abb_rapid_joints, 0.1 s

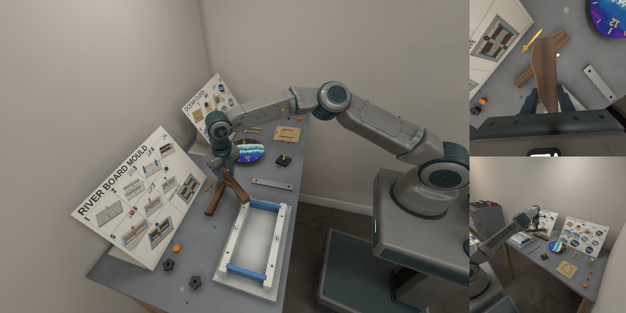R joints 6 63 61 56 128 -84 74, 693 209 134, 1 0 -100, -54 -84 -1, 38. Torso joints 520. Base. Camera 384 656 704, 38 -65 -66, -90 -43 -9
MoveAbsJ [5.6,62.7,61.3,56.2,128.0,-83.7,73.9], vmax, fine, tool0;
g_MoveTo 38.0;
Set_torso [520.0];
Set_base [0.0,0.0,0.0];

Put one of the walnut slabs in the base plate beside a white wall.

MoveAbsJ [0.2,65.4,62.6,49.7,125.6,-86.2,58.5], vmax, fine, tool0;
g_MoveTo 0.3;
